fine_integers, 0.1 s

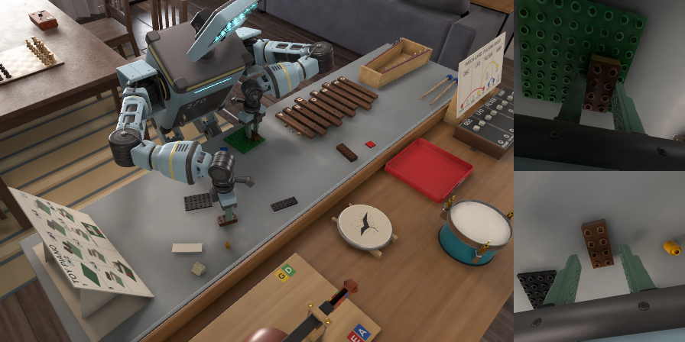R 612 -250 56, 1 0 -100, 95 -31 1, 47. L 318 87 32, 0 1 -100, -11 99 1, 30. Base. Camera 1292 -659 1039, -55 44 -71, 62 79 0
61232,-25042,5633,25422,18398,148,4716,31751,8735,3220,1695,-31332,-136,3034,0,0,0

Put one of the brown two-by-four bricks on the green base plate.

61229,-25054,5634,25425,18396,148,4716,31891,8753,2620,1689,-31340,-133,19,-2,-1,0
